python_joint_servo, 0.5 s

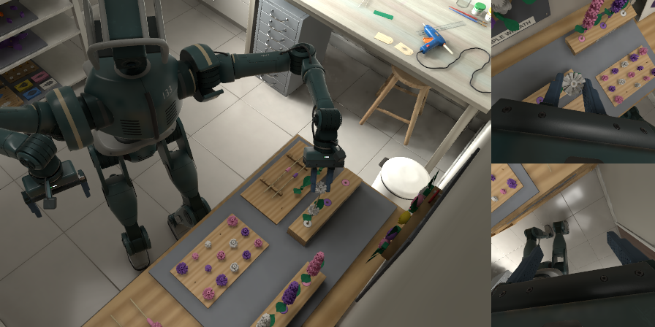R joints -2 122 30 117 -49 97 -141, 313 -314 385, 0 0 -100, 0 -100 0, 110. L joints 109 69 -99 96 -82 66 -1, 545 345 280, 47 -25 -85, -47 -88 0, 33. Torso joints 377. Base. Camera 980 -279 1369, -46 35 -82, 51 85 8
right.servo_j([-0.027, 2.127, 0.525, 2.039, -0.854, 1.692, -2.467])
right.gripper.move(0.110)
left.servo_j([1.900, 1.211, -1.722, 1.674, -1.429, 1.151, -0.026])
left.gripper.move(0.033)
torso.move(0.377)
base.move(0.000, 0.000, 0.000)

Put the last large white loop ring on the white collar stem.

right.servo_j([-0.027, 2.126, 0.525, 2.041, -0.855, 1.691, -2.466])
left.servo_j([1.821, 1.212, -1.749, 1.669, -1.460, 1.054, -0.041])
left.gripper.move(0.030)
